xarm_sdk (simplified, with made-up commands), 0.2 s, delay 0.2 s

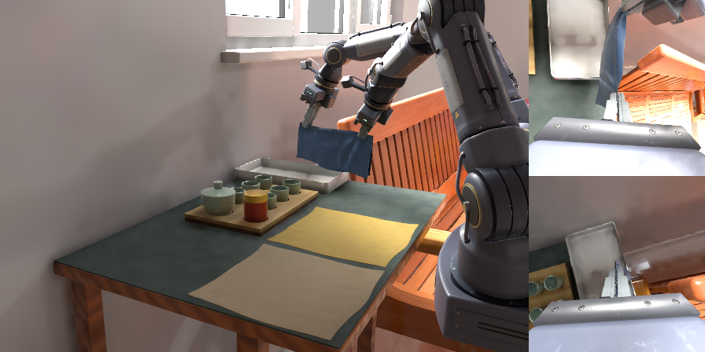R 639 -334 164, 42 -8 -90, -20 -98 0, 3. L 454 -290 160, 40 -52 -75, -16 -85 50, 2. Base. Camera 31 1024 411, 47 -84 -27, -87 -49 0
right.set_servo_cartesian([639.1, -333.7, 163.6, -179.7, -25.6, -11.4])
right.set_gripper_position(22)
left.set_servo_cartesian([453.6, -290.2, 160.1, 146.4, -25.2, 5.1])
left.set_gripper_position(17)
base.move(0.0, 0.0, 0.0)

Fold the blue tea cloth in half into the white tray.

right.set_servo_cartesian([682.6, -334.2, 162.2, -179.7, -26.4, -4.5])
right.set_gripper_position(40)
left.set_servo_cartesian([490.8, -313.2, 158.7, 142.0, -24.8, 14.5])
left.set_gripper_position(8)
